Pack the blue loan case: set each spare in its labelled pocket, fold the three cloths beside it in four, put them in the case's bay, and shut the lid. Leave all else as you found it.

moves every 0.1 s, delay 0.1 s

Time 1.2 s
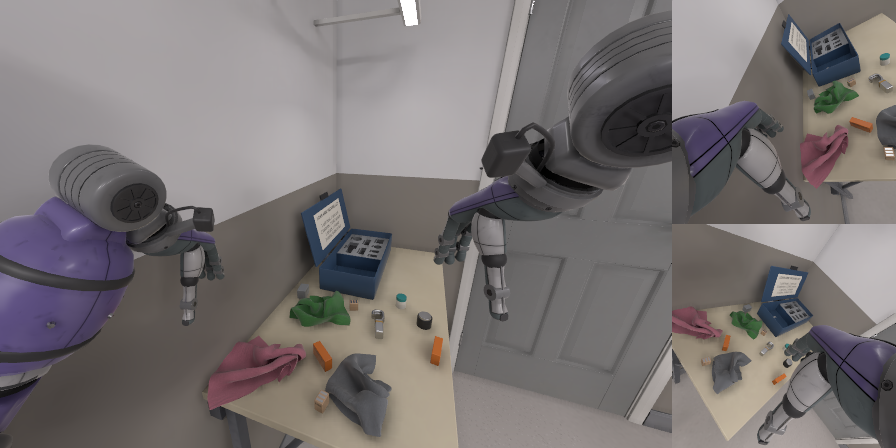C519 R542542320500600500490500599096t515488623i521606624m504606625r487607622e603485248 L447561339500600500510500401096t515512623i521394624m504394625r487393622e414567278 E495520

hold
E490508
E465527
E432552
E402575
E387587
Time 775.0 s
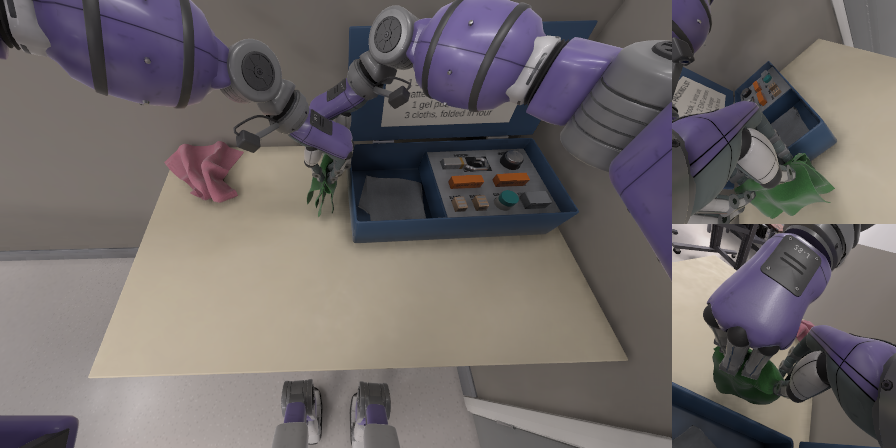C559 R499595352500600500400500499002t516539625i521557625m504555626r487550622e573537303 L500595332500600505400500500003t512472625i518453624m504453626r488453622e422510298 E500560

R515501499 L515501500
R515501500 L515501499
R515501500 L515501499
R514501500 L514501500
R514501500 L515502500
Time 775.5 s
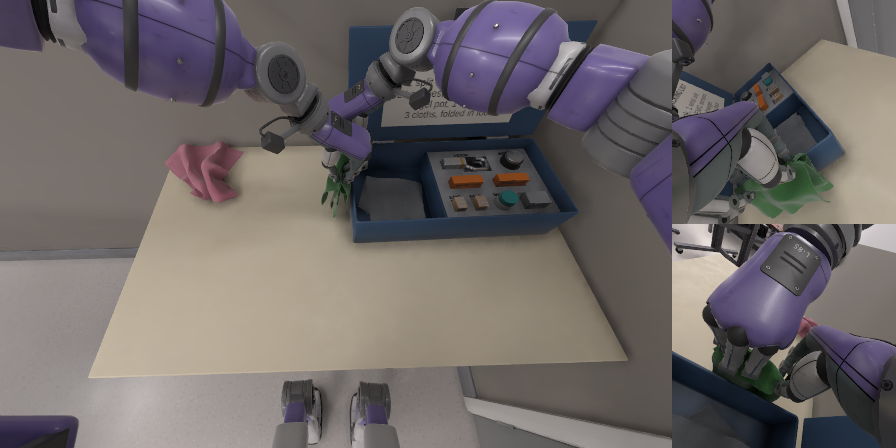C559 R507596352500600500400500499002t516539625i521557625m504555626r487550622e579538301 L508596332500600505400500500003t512472625i518453624m504453626r488453622e429509301 E500560

R514502500 L515502500
R514503500 L514503500
R514504500e509498496 L514504500
R515505500 L514505500
R514506500 L514507500
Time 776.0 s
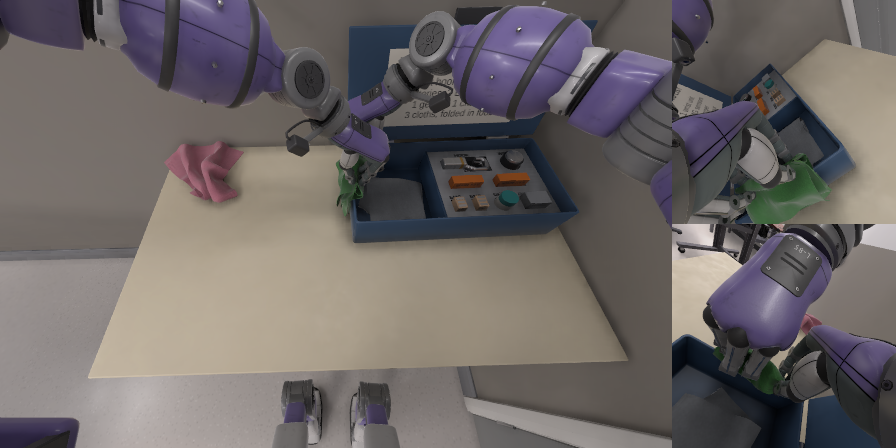C559 R514597352500600500400500499002t516539625i521557625m504555626r487550622e583538299 L515597332500600505400500500003t512472625i518453624m504453626r488453622e436510303 E500560

R514508500 L514508500
R513509500 L513509500501500500500
R512509500 L512509500
R511509500 L511509500
R511510500 L511510500
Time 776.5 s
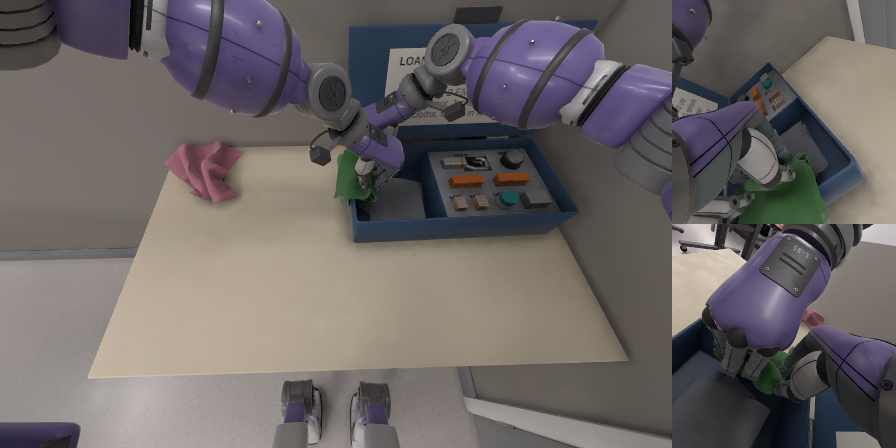C559 R521602352500600500400500499002t516539625i521557625m504555626r487550622e587540296 L522602332500600505400500500003t512472625i518453624m504453626r488453622e443513305 E500560

R509511500 L509511500
R508512500 L508512500
R508513500 L508513500
R509513500 L509513500
R509513500 L509513500
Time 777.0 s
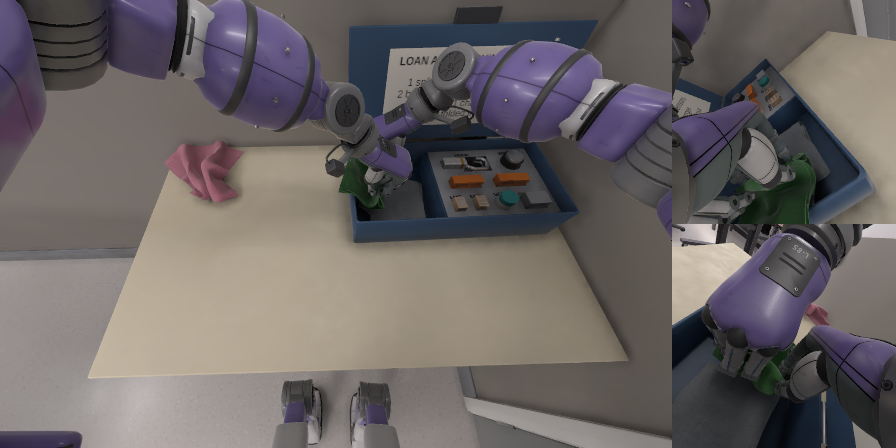C559 R526608352500600500400500499002t516539625i521557625m504555626r487550622e588544295 L527609332500600505400500500003t512472625i518453624m504453626r488453622e448518306 E500560

R510513500 L509513500
R510512500 L510512500
R510512500 L510512500
R511509500 L511509500
R511507500e503498498 L511507500
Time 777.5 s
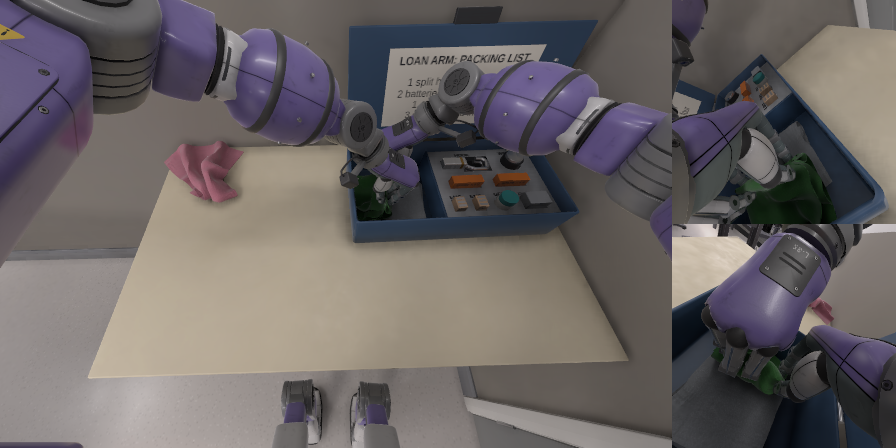C559 R531615352500600500400500499002t516539625i521557625m504555626r487550622e589547293 L532615332500600505400500500003t512472625i518453624m504453626r488453622e454523306 E500560

R512506500e503498498 L512505500
R512504500 L512505500
R510503500 L510503500
R508501500 L508501500
hold
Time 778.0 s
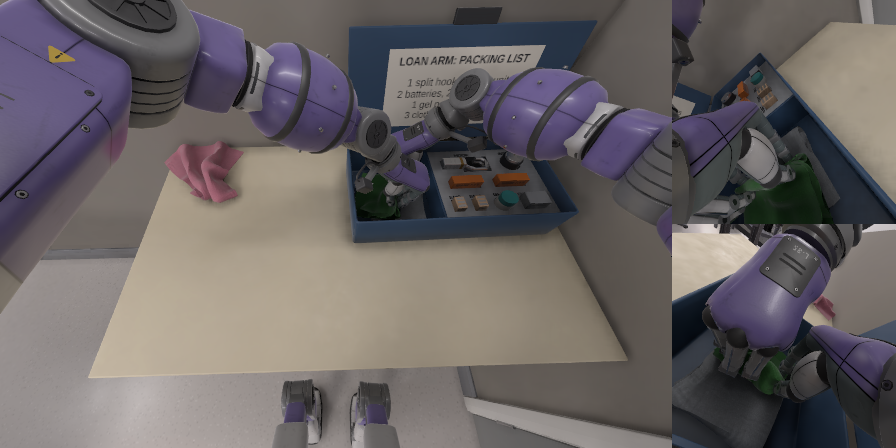C559 R537617352500600500400500499002t516539625i521557625m504555626r487550622e590547292 L538617332500600506400500500003t512472625i518453624m504453626r488453622e459526306 E500560

hold
hold
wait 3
R500501499
hold
hold
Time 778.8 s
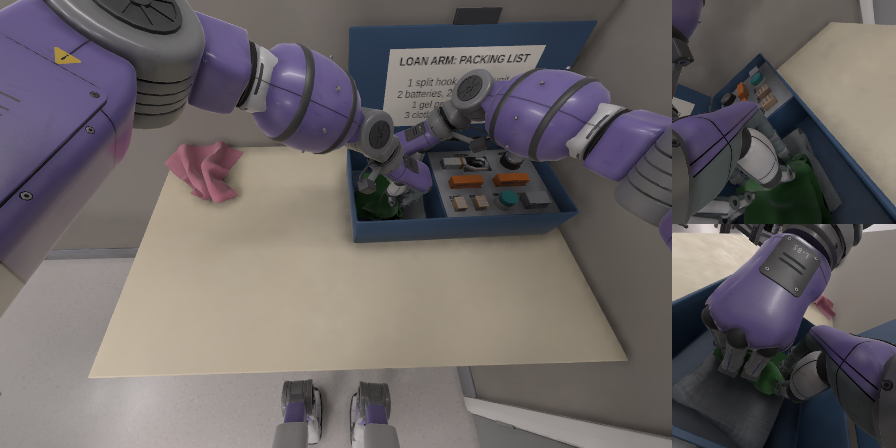C559 R537617351500600500400500499002t516539625i521557625m504555626r487550622e591547292 L538617332500600506400500500003t512472625i518453624m504453626r488453622e459526306 E500560

hold
R502499500500500499500 L502500500500500499500
R504499500500501498500 L503499500500500498500
R505499500500501496500 L505499500500500496500
R506499500500500496500 L507499500500500495500
R507499501500499495500 L507499500500500495500
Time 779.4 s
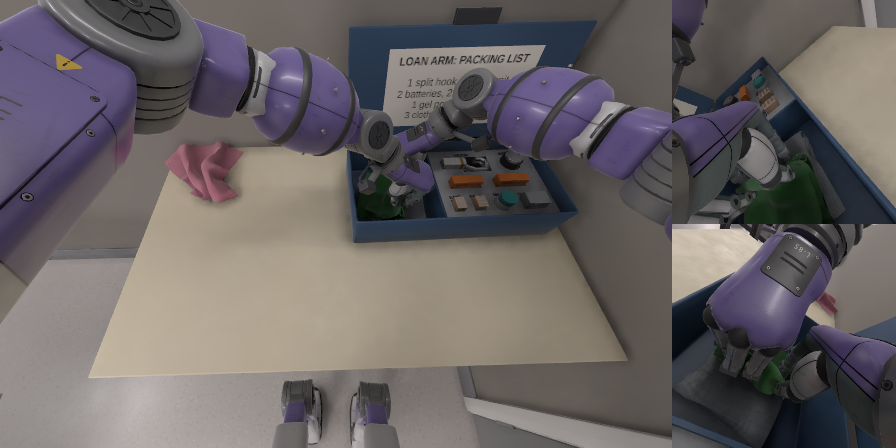C559 R539617351504600500400504499002t516539625i521557625m504555626r487550622e591546292 L540617332505600506400505500003t512472625i518453624m504453626r488453622e458529306 E500560

R508499501500500495500 L508500500500500495500
R508500500500500494500 L509501500500500494500
R508501499500500494500 L508501500500500494500
R504503500 L504504500
R501506500 L501507500
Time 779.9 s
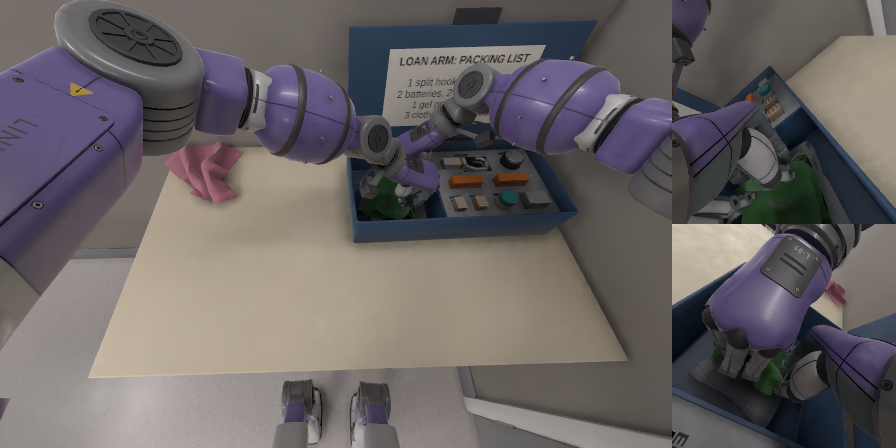C559 R544617352513599500401513499002t516539625i521557625m504555626r487550622e591544293 L544617332514599506401514500003t512471625i518453624m504453626r488453622e456535306 E500560

R499509500500500501500 L499508500500500501500
R498509500500500502500 L498508500500500502500
R497507500500500504500 L497507500500500504500
R496506500500500505500 L496507500500500505500
R496504500500500505500 L496504500500499505500
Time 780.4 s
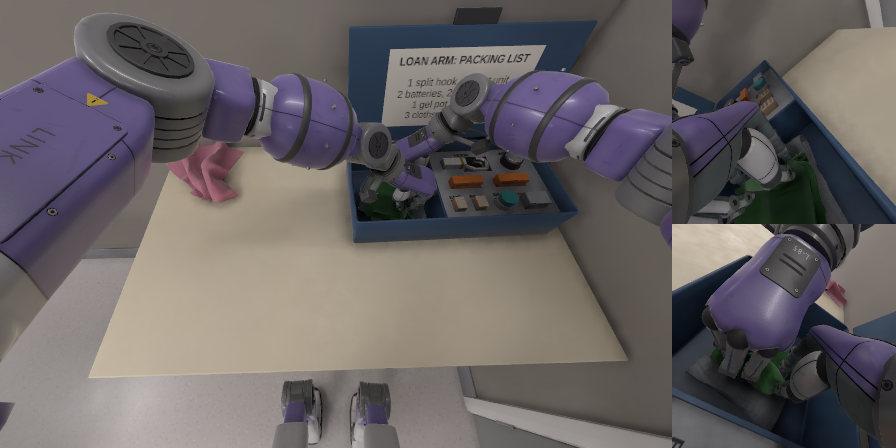C559 R542621352508600500400508499002t516539625i521557625m504555626r487550622e590548292 L543621332509599506400509500003t512471625i518453624m504453626r488453622e459535306 E500560

R496504500500500503500 L496504500500500504500
L497502500
R499501500500500501500
hold
R500501500500500500500
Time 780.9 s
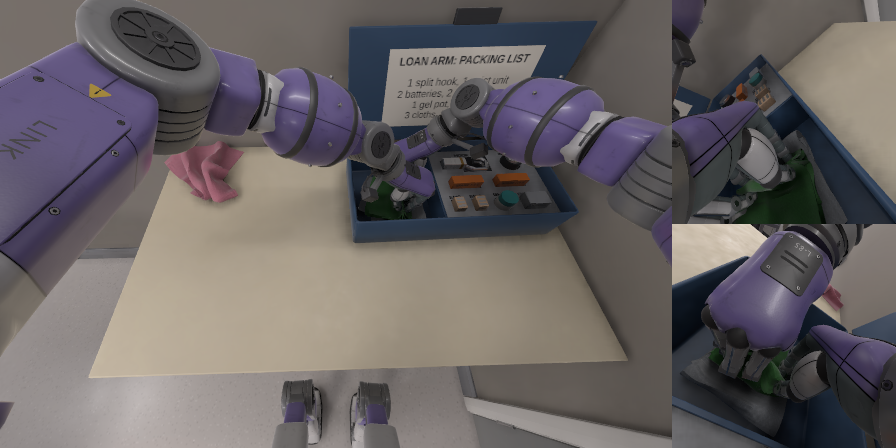C559 R541622352505600500400505499002t516539625i521557625m504555626r487550622e590549292 L542622332505600506400505500003t512471624i518453624m504453626r488453622e460533306 E500560

hold
hold
Rt501519493i499492497 L500502500m501505497
Rt500509496i500498499m500500499r500506501 Lt504488497i502503499m500497499r499493501
R500501500500500501500t500492499i500510500m499511499r500514501 L500502499t503502499i502486502m500484500r499481501
Rt499479500i500517501m500516500r500524500 L500502499499500501500t503511500i502473501m500475500r499471501
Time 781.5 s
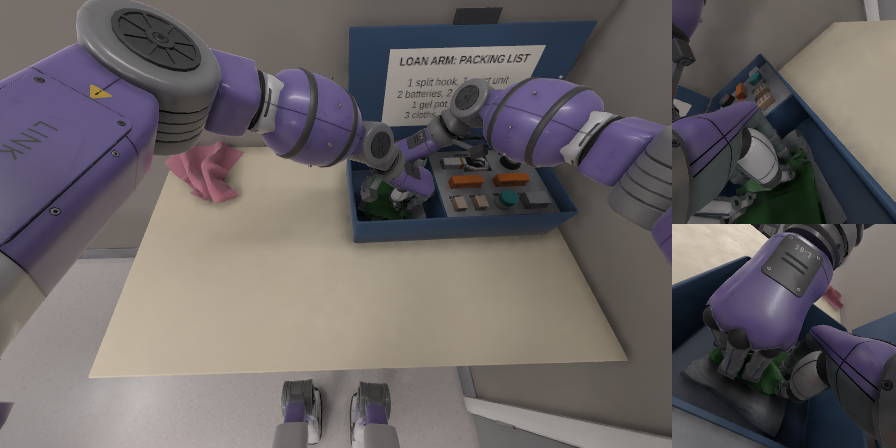C559 R541622352505600500400505499004t516539624i521559625m504557625r487556622e590549292 L542622332505600506400505500006t513469624i519449626m504447626r487446623e460534306 E500560

Rt499476500i500519500m500520499 L500502500t502515501i502474500r500481499
Rt500483500i500512500m500514500r500511499 Lt500512501i501483499m500487500r501492498
R500501500500500501500t500494500m500507500r500506499 Lt500505500i501493499m500493499r501495498
Ri500501500 L500500500501500501500
Rr500503500 Li500499500
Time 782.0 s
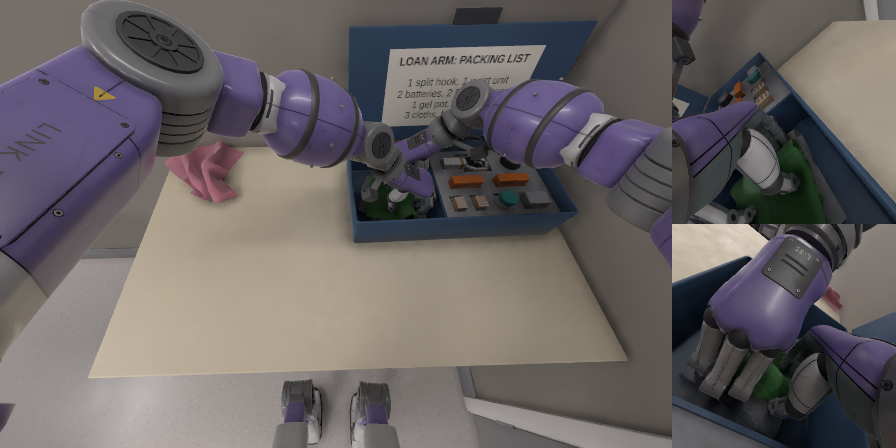C559 R541623351504600500400504499046t515516625i521577625m504577625r487576621e590550292 L542622332504600505400504500044t515483624i521423625m504424625r487424621e461534306 E500560

L500501500
R499500500500500501500 L499501500
R499501500 Le498504500
L500500500500500501500
Le499504500
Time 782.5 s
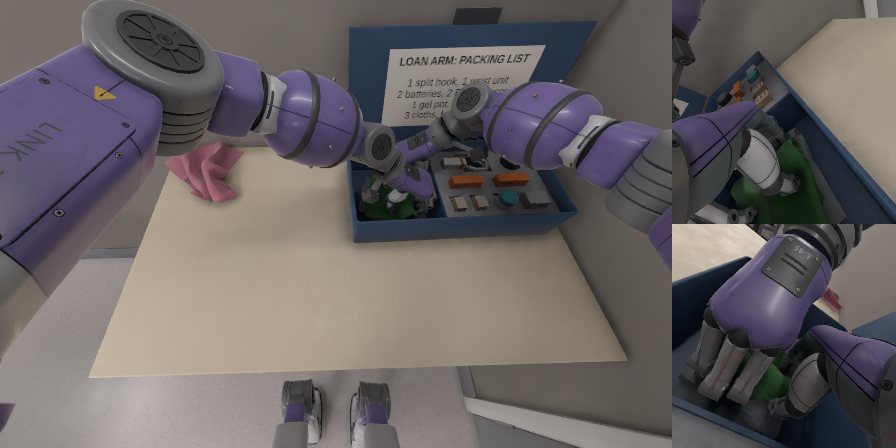C559 R541623352503600500400503499045t515516625i521577625m504577625r487577621e590550292 L542623332503600506400503499045t515483624i521423625m504423625r487422621e461534306 E500560

R500501500500500501500 L500501500500500501500
L499501500
hold
hold
R500496500 L500496500
R500492500 L500492500
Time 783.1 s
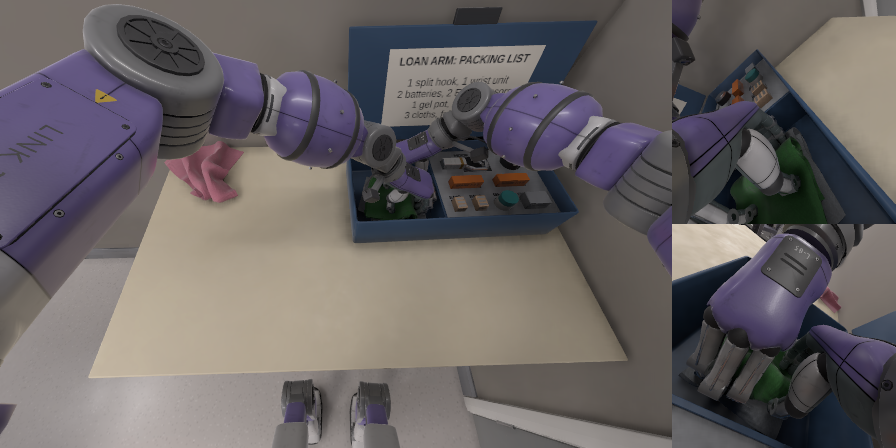C559 R540623352502600500400502499045t515516625i521577625m504577625r487577621e590550291 L541623332502600506400502499045t515483624i521423625m504423625r487422621e460534306 E500560

R500488500 L501488500
R501485500 L501485500
R500482500e506488500 L500482500
R500481500 L500481500
R500480500 L499481500
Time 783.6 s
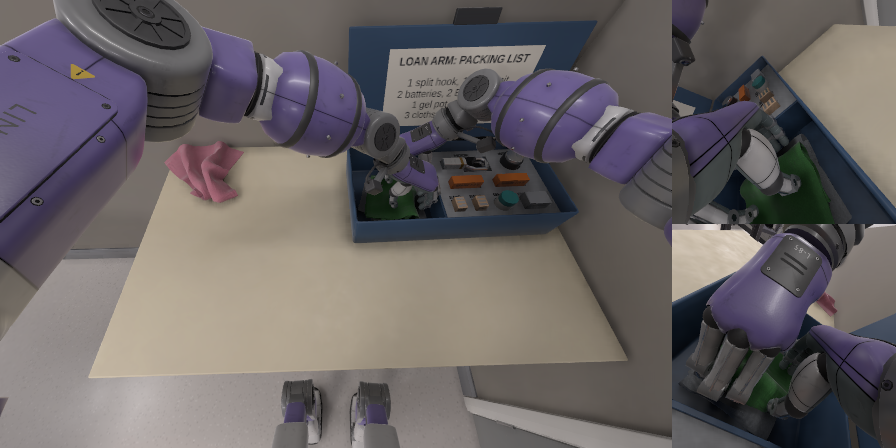C559 R540615352502600500400502499045t515517625i521577625m504577625r487577621e593545291 L542615332502600506400502499045t515484624i521423625m504423625r487422621e459527306 E500560

R499481500 L499481500
R497481500500500501500 L498481500499500501500
R496480500 L497480500
R496481500500500501500 L495481499500500501500
R495482500 L495481500
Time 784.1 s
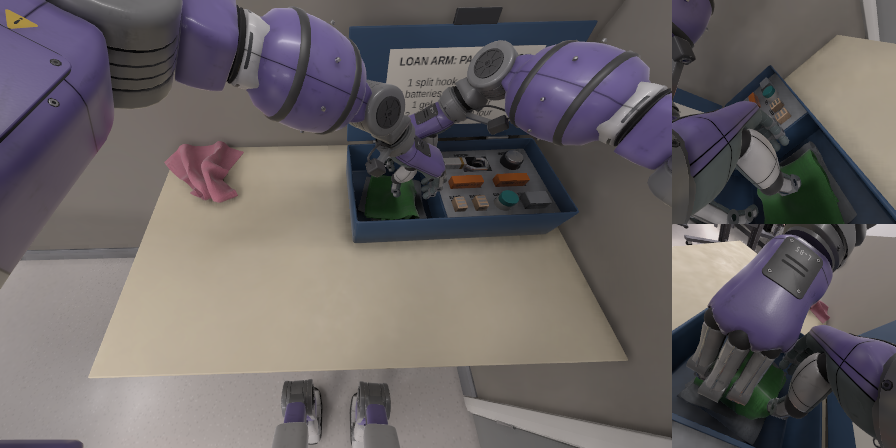C559 R539605351501600500400501499045t515517625i521577625m504577625r487577621e595541291 L540605332501600505400501499045t515484624i521423625m504423625r487422621e457518306 E500560

R494482500 L494482500
R493483500e500490502 L493483500
R491485500e499490503 L491485500
R489485500e498492503 L490485500
R487485500e496494504 L487486500
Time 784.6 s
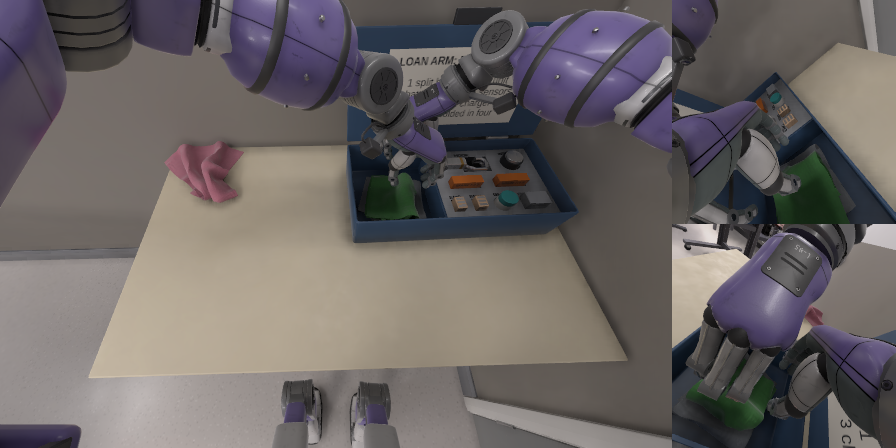C559 R536596351501600500400501499045t515517625i521577625m504577625r487577621e595537292 L536595332501600506400501499045t515484624i521423625m504423625r487422621e452511305 E500560

R486486500500500501500e495494505 L486486500
R485488500 L485488500
R486490500 L486490500
R488491500 L488492500
R491494500 L491494500
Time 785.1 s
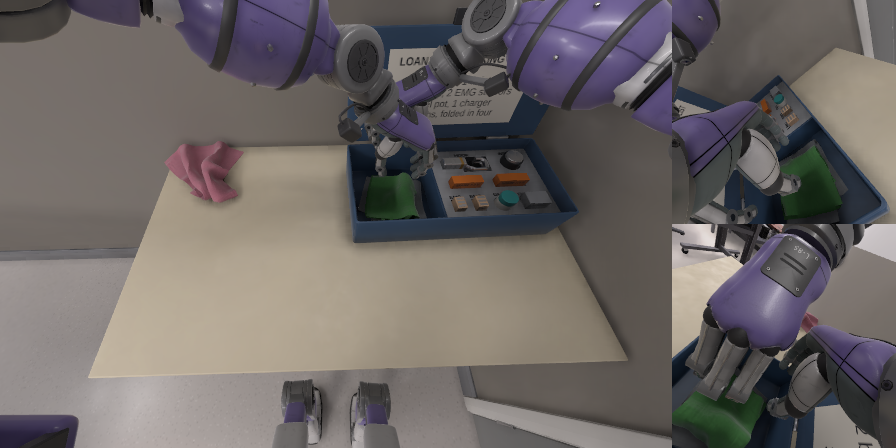C559 R528589351500600500400500499045t515517625i521577625m504577625r487577621e592534294 L529589332501600506400501499045t515484624i521423625m504423625r487422621e445507304 E500560

R495497500
L499499500
L500500500500500501500
hold
hold
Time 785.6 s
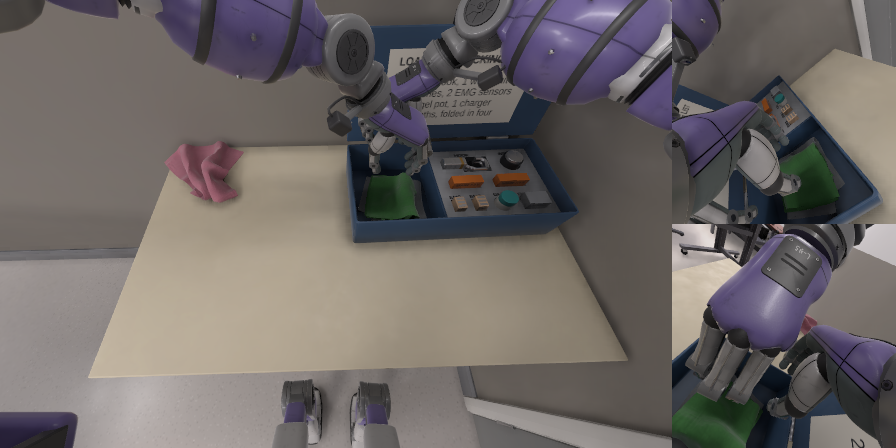C559 R526588351500600500400500499045t515517625i521577625m504577625r487577621e592534295 L527588332500600506400500499045t515484624i521423625m504423625r487422621e444506304 E500560

R503502500t500507500i500494500m500494500r500495500 L503502500t500494500i500505500m500505500r500505500
R506504500t500512500i500489500m500489500r500489500 L506504499t500488500i500511500m500511500r500511500
R510507500t500513500i500488500m500488500r500488500 L509507499t500488500i500512500m500511500r500512500
R511509499t500512500i500488500m500488500r500488500 L510509499t500489500i500512500m500512500r500512500
R512511499t500503499i500498500m500499500r500494500 L512511499t500498500i500502500m500501500r500506500
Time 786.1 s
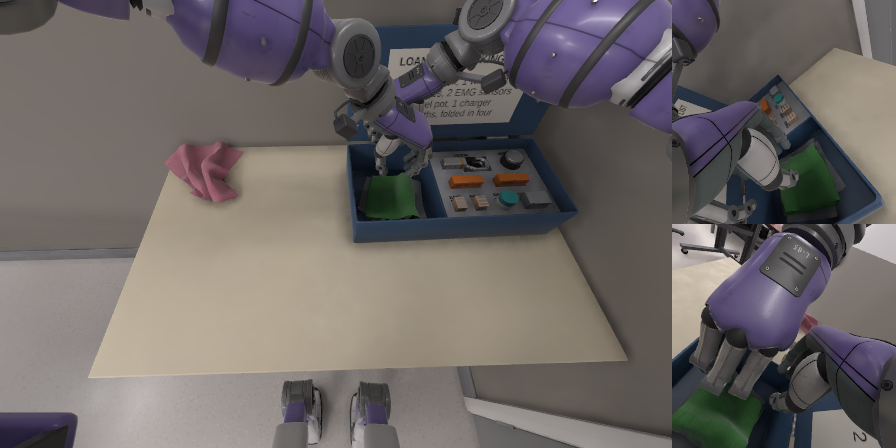C559 R529590351500600500400500499022t515528625i521566625m504566626r487567622e593535293 L530590332500600506400500499024t515473624i521434625m504434625r487433621e448507304 E500560

R512511499t501508498i500495499m500497499r500494500 L512512499t500495499i500503499m500501500r500505500
R512512499t500503500i500496500m500497500r500497500 L511512499t499500500i500503500m500502500r500501500
R511513499t500505499i500495499m500496499 L510512499t500497500m500505500r500502500
R510513500t501509497i500494498m500496499 L510512499t500497500i500503500m500505500
R510513500t499500500i500499500m500499500 L509513500t500496499m500501499
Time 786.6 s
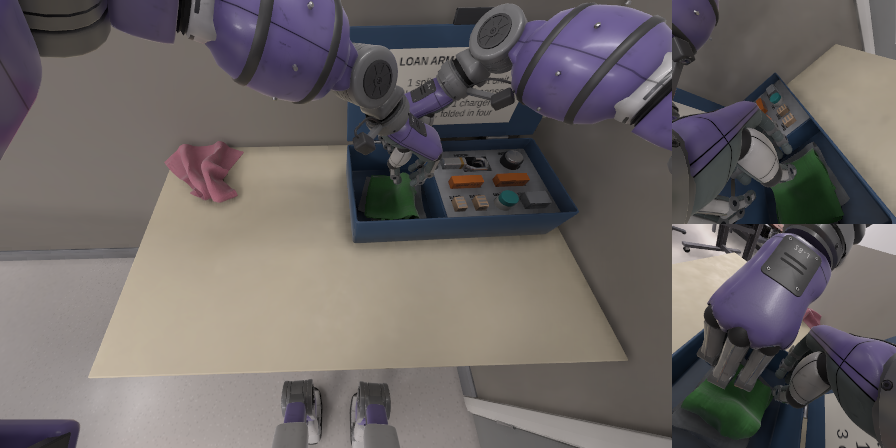C559 R535596351500600500400500499008t515536624i521559625m504560625r487559622e595538291 L536596331500600505400500499014t515468624i521440625m504439625r487439621e454512305 E500560

R508514500t500503499i500498500m500499500 L508514499t501490497i500506498m500502499r500501500
R507514500t499495502i500502501m500500501e500503499 L507514500t500501500i500499500m499500500
R506515500t500501500i500499500m500499500e500503499 L507515500t500496499i500502499m500502500
R506515500t500496502i500502501m500500501 L506515501t501493498i500504499m500503499
R506516500 L506516500t501487496i500507498m501504499
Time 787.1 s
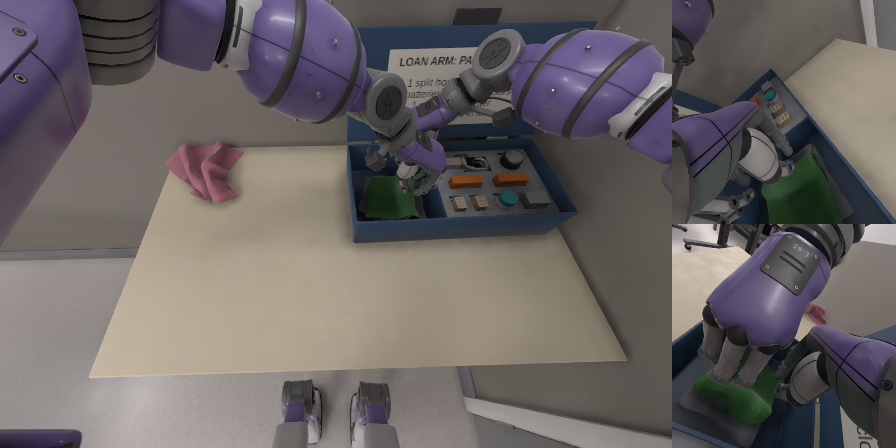C559 R539604351500600500400500499005t515538623i521557625m504558625r487559622e596541290 L540604331500600505400500499005t515462623i521443624m504441625r487441621e459518306 E500560

R506515500t500497501 L506516500m500503499
R504516500 L504517500t499507502i500496501m500498501
R503517500 L503516500t499510504i500496502e500517500
R502516500 L502515500t499509503e499519500
R502514500 L501514500e500516500
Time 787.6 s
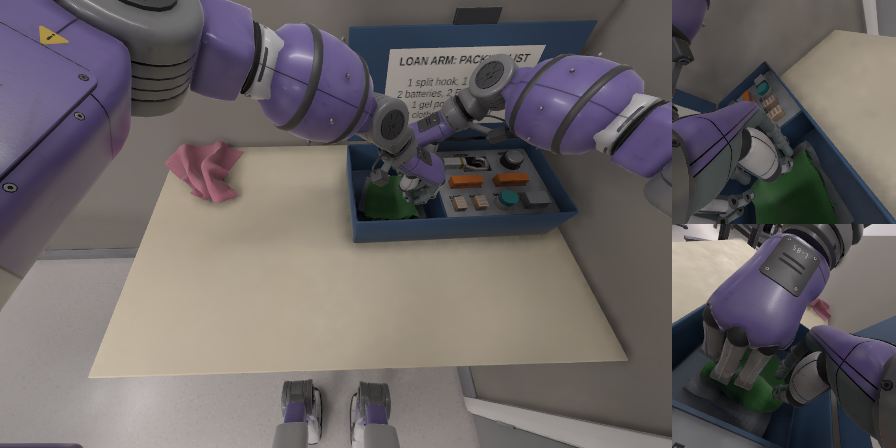C559 R542613351500600500400500499009t515535625i521559626m504559626r487559622e594546290 L543612331500600505400500499006t515463624i521442625m504442625r487441621e461526306 E500560

R501511500 L501511500t500501500e500513500
R500509500 L501509499
R500504500
R500501500
L500500501
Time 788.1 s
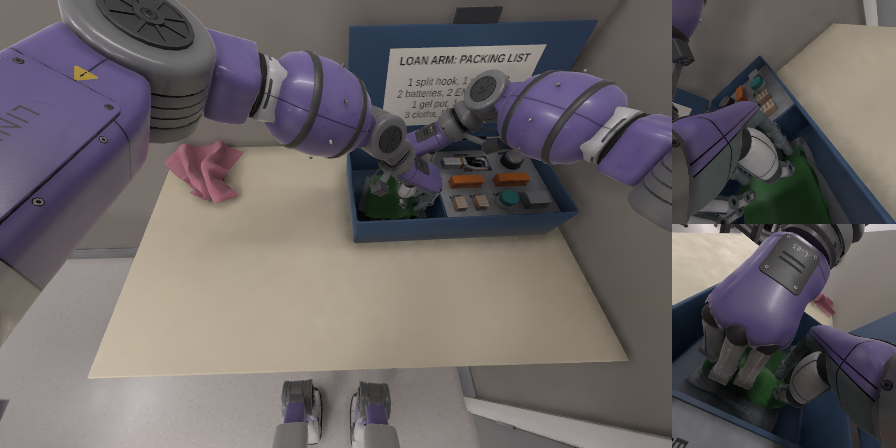C559 R542617351500600500400500499009t515535625i521559626m504559626r487559622e594547290 L543617331500600506400500499008t515465624i521441626m504442625r487441621e461530306 E500560

hold
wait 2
R500501500 L500501500
R500502500 L500502500
R500504500 L500504500
R500505500 L500505500
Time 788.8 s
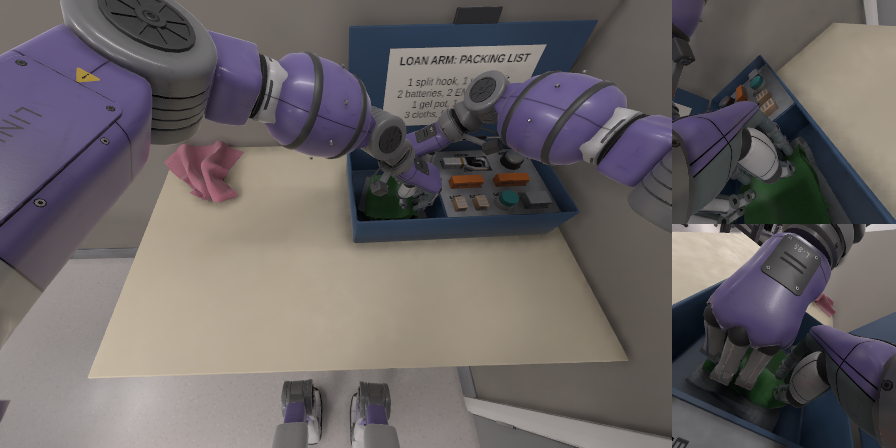C559 R542617351500600500400500499009t515535625i521559626m504559626r487559622e593548290 L543617331500600506400500499008t515465624i521441626m504442625r487441621e461531306 E500560

R500505500 L501505500
R501505500 L501505500e499509499
R501505500 L501505500e498510499
R501506500 L501505500e498509499
R502505500 L501505500
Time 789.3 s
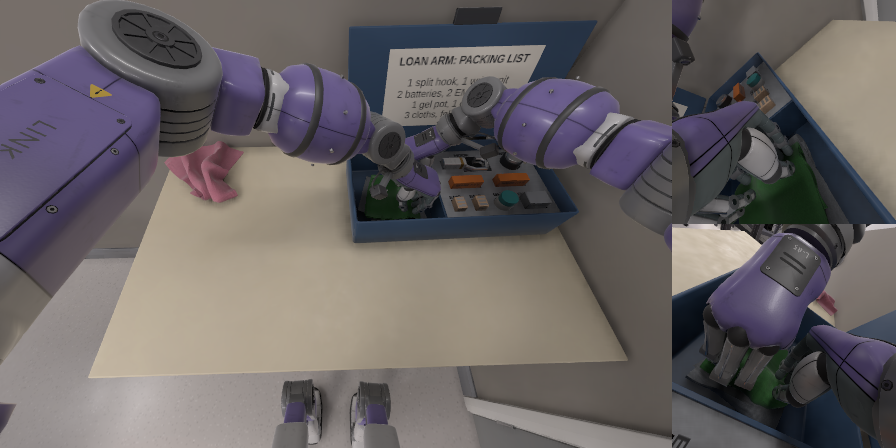C559 R542620351500600500400500499009t515535625i521559626m504559626r487559622e592549290 L543620331500600506400500499008t515465624i521441626m504442625r487441621e461535306 E500560

R503505500 L502505500
R503504500 L503505500e500509498
R503504500m500500499 L503504500e500510498
R502503500 L502503500
R501503500 L502502500
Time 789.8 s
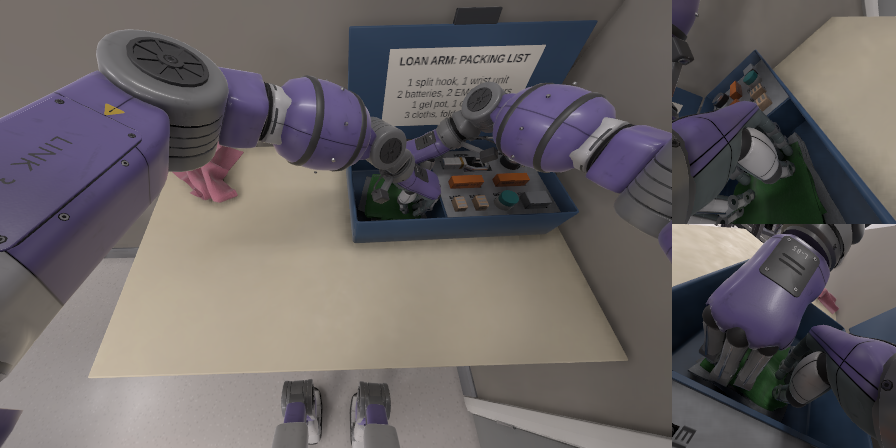C559 R544623351500600500400500499009t515535625i521559626m504559625r487559622e592550290 L544623331500600506400500499008t515465624i521441626m504442625r487441621e461539305 E500560

R501502500
hold
hold
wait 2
R501496500 L500496499
R502490500t499500499 L500490499
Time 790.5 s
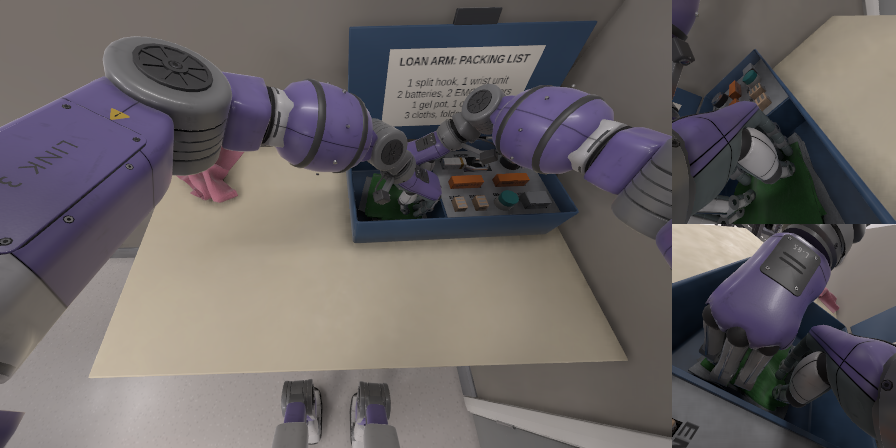C559 R544623351500600500400500499009t515535625i521559626m504559625r487559622e592550290 L545623331500600506400500499008t515465624i521442626m504442625r487441621e462539305 E500560

R502484500 L499484499
R501480500t499500500 L499480499
R500476500t500500501e507486501 L498477499
R500475500 L497476500
R497475500 L495475500
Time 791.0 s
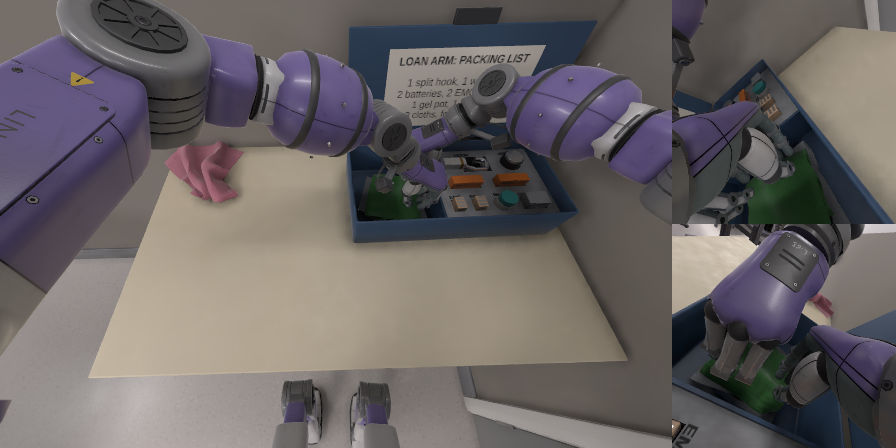C559 R545612351500600500400500499009t514535625i521559626m504559625r487559622e596544289 L544612331500600506400500499008t515465624i521442626m504442625r487441621e459530306 E500560

R493474500 L494473500
R491474500 L491474500
R489476500 L489477500
R487480500 L488479500
R486483500 L488483500
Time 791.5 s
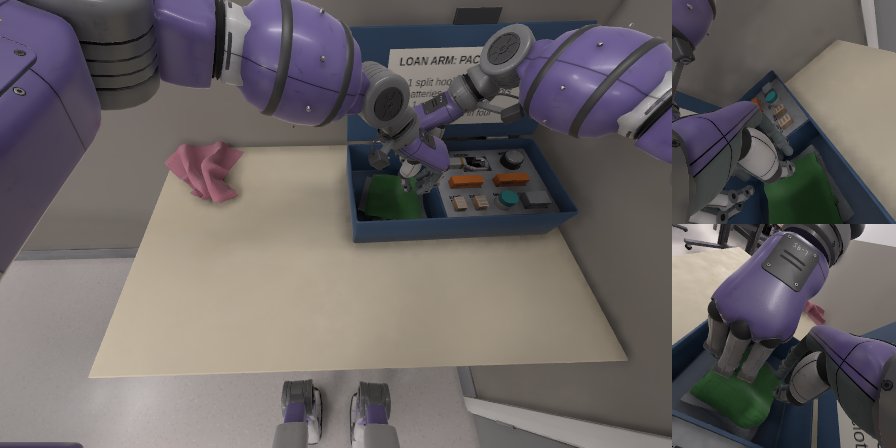C559 R540599351500600500400500499009t515535625i521559626m504559625r487559622e597539290 L539599331500600506400500499008t515465624i521442626m504442625r487441621e452520306 E500560

R485485500e496490505 L485485500
R484486500 L483487500
R481487500 L481487500
R478488500 L479488500
R476489500 L477489500
